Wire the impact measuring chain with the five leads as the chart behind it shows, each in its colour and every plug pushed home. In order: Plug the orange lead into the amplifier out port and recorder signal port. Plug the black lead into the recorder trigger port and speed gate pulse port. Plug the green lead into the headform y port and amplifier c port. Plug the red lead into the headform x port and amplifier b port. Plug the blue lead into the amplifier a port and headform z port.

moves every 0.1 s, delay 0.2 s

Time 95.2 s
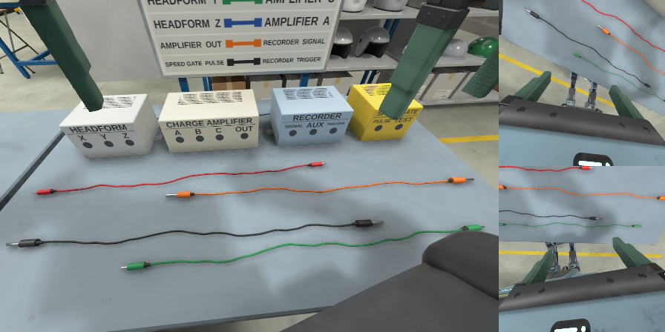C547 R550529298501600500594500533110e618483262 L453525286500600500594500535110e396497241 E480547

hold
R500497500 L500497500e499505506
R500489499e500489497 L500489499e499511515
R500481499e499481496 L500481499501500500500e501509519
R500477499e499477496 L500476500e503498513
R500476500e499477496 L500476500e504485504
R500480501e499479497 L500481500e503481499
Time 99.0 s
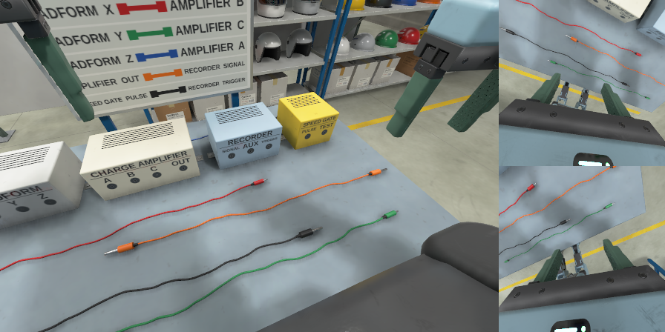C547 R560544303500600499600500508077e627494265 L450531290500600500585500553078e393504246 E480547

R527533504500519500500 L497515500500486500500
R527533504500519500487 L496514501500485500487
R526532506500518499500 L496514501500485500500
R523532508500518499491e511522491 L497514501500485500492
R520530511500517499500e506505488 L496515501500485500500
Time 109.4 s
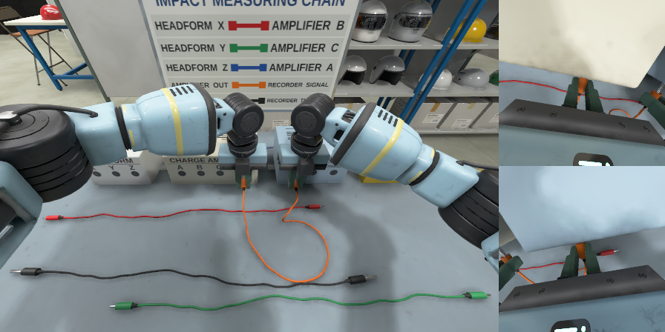C543 R534609343500600500600500502014e591564292 L497608344500600500600500500014e436542299 E500544

R499501517 L500500518
R499501518 L500501519
R499501515 L500501517
hold
hold
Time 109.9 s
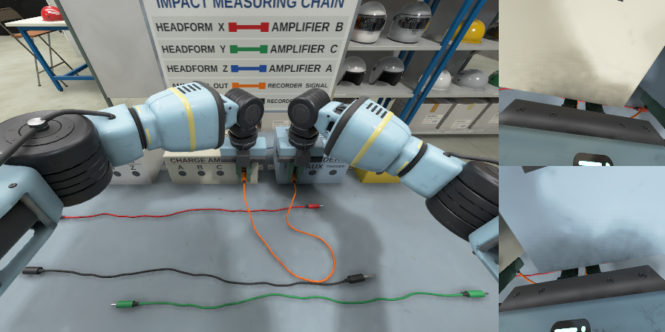C543 R534609350500600498600500502014e586562295 L497608350499600498600501501014e442544300 E500544

hold
R500501505 L500501506
R500501503 L500501504
R500501501 L500501502
R500501499 L500500500
hold
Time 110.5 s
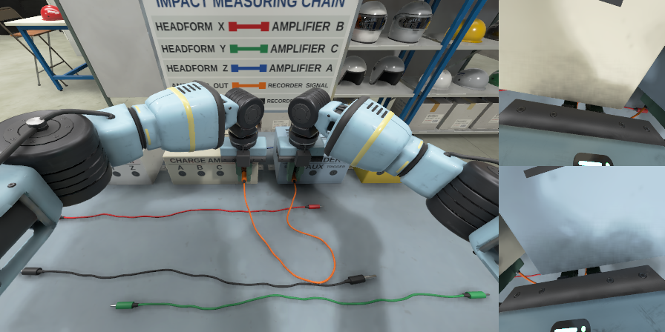C543 R534609349500600499600500502014e586562294 L497608349500600499600500500014e441544299 E500544

L500500500
hold
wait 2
R499501500500500500515 L500500500500500500515
hold
R500500500
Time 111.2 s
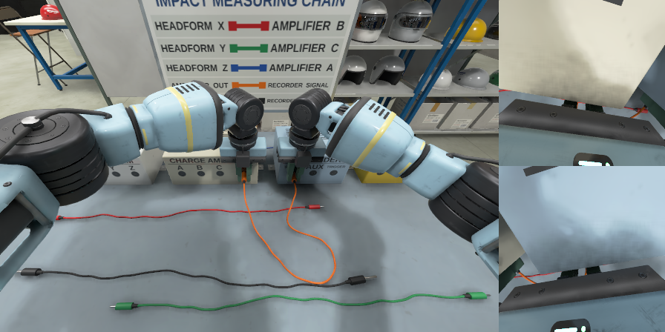C543 R534609348500600500600500502023e587562293 L497608349500600500600500501022e440544299 E500544

hold
R501498499 L500498500
R500489495500503500500 L499490495500497500500
R501479488500506500500 L499479488500494500500e488484499
R503473480500509499500 L494472482501490500500e479479498
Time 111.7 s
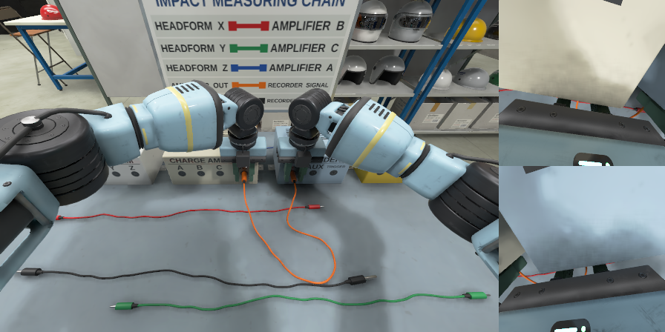C543 R534608348500600500600500501029e587562293 L497607349500600499600500501029e440544299 E500544

R504473474500512499500e518488496 L486472478500487500500e471478496
R505481475500515500500e519489495 L471480476500485500500
R506491478499516500500e518491494 L458491475499484500500
R507497479499515500500e517492494 L450498476499483500500
R508499479499514500500e517496493 L448502477499483500500
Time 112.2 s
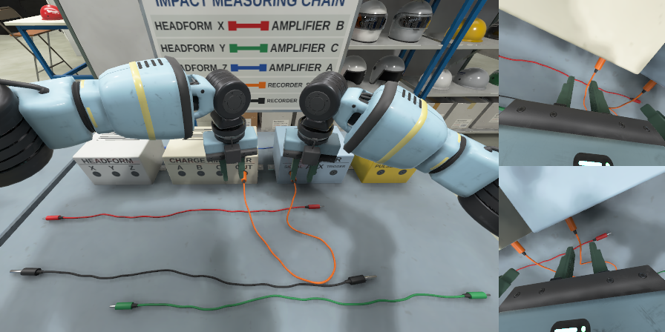C543 R536596336500600500597500477029e597556291 L486595337500600501597500526029e421533296 E500544

R509502478499514500500e518502491 L448503477499484500500
R509502478499515500500e516504491 L449502478499484501500
R509502478500515500500e517504490 L449503478499484501500
R509502478500515500503e516503490 L448504477499484500503
R509503478499515500500 L448503477500483500500
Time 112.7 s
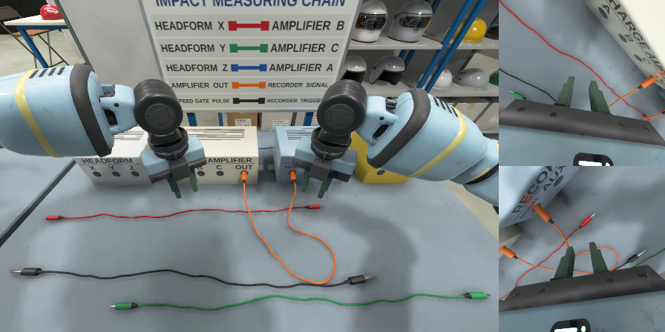C543 R541597324500600500587500451029e606556286 L459596324500600500584500554029e393531284 E500544

R509502478499516500500 L449502478500482501500
R509503478499516500500 L450503478499482501500
R509503478500517500500 L450502478499482500500
R509502478500517500500 L450502478500482500500
R509502479499517500500 L450502478500481500500e472507454
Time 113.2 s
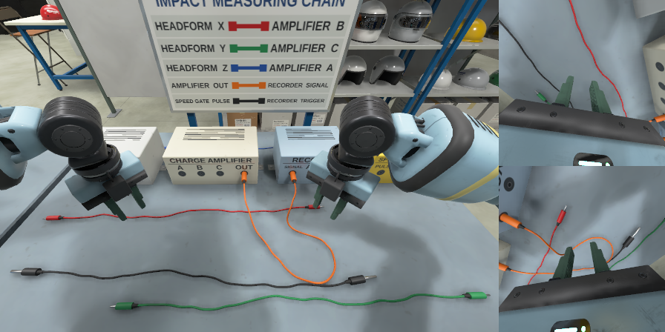C543 R545598313500600500571500430032e612558282 L434597313500600500565500576032e375534269 E500544

R509503479499518500500 L451502478500481500500e476508454
R509503479500518500500 L451502478499482500500e479511453
R508504479500517500500 L451504478499482501500
R508507478499517500500 L452507479500481501500
R511511473499516500500 L455511481500482500500
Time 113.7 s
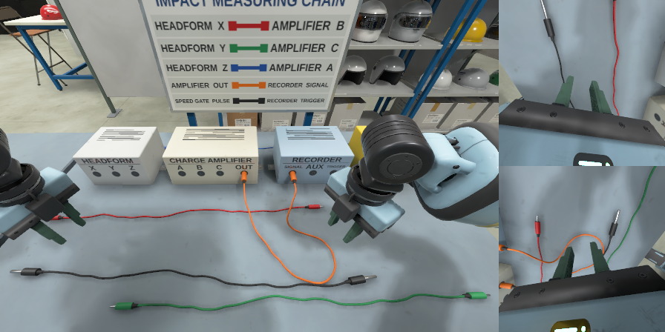C543 R550599301500600501544501410032e620560276 L407598301501600500535500594032e360539243 E500544

R513514468500515500500 L460514483500483500500
R512515471500513500500 L469515486500486501500
R509514478500510500500e513502484 L478513490499490501500
R505508488499505500500e507499492 L488508495499495500500
L496503499500498500500
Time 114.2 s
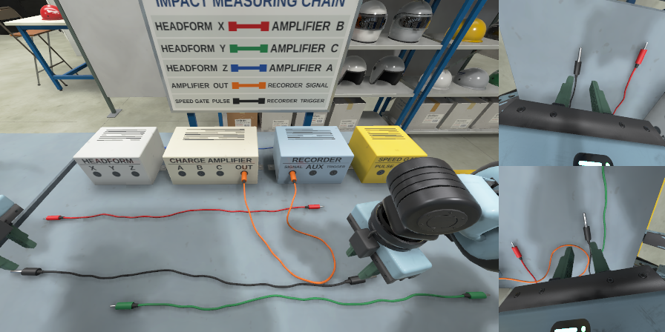C543 R555606287500600500518500402032e628562266 L386605292500600500505500600032e355546223 E500544

R500500500
R500500500500500500500
hold
hold
R502509500 L501510497
R504518500500500499500 L502521495
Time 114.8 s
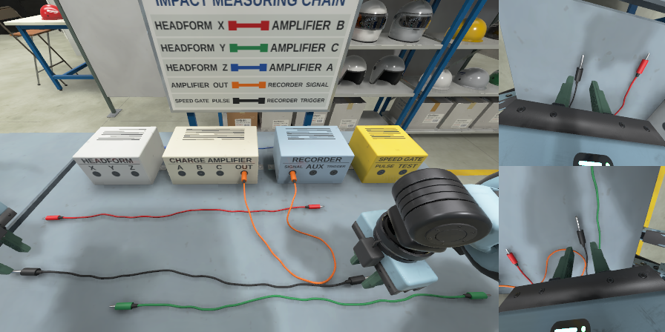C543 R556607285500600500515500401032e630562264 L384606291500600500502500600032e355546220 E500544

R504524500 L502526495500499500500
R502524500 L501525497
R501520500 L501520499
R501514500 L500515500
R500508500 L500508500
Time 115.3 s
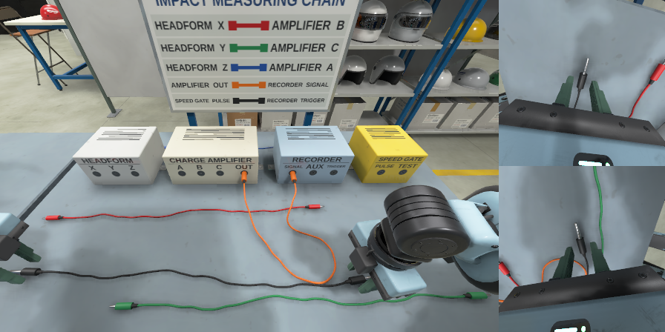C543 R557616284501600500515500401032e630566262 L385616289500600500501500600032e355547220 E500544

R500504500
R500504500500500500469 L500506500500500500469
hold
R500504501 L500506500500500500500
hold
